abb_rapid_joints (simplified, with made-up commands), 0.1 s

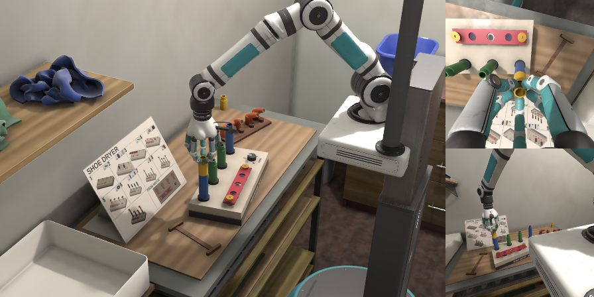R joints -39 33 95 0 51 -8, 500 362 234, 0 0 -100, 68 73 0, 24, tips 0 -19 146, 18 -5 146, 12 16 146, -12 17 146, -19 -6 146. Torso joints 788. Base. Camera -364 1903 1370, 39 -75 -53, -89 -46 0
MoveAbsJ [-39.3,33.2,95.3,0.2,51.4,-8.0], v10, fine, tool0;
g_MoveTo 24.0;
Set_thumb [0.0,-19.2,145.7];
Set_index [18.1,-5.4,146.3];
Set_middle [11.7,16.3,145.9];
Set_ring [-12.2,16.8,146.3];
Set_little [-19.3,-5.9,145.6];
Set_torso [787.7];
Set_base [0.0,0.0,0.0];

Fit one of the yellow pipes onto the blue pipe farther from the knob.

MoveAbsJ [-37.5,31.0,96.2,0.2,52.8,-9.7], v150, fine, tool0;
g_MoveTo 43.1;
Set_thumb [0.0,-30.2,146.7];
Set_index [29.1,-9.4,146.3];
Set_middle [18.7,25.3,145.9];
Set_ring [-18.2,24.8,146.3];
Set_little [-29.3,-9.9,146.6];
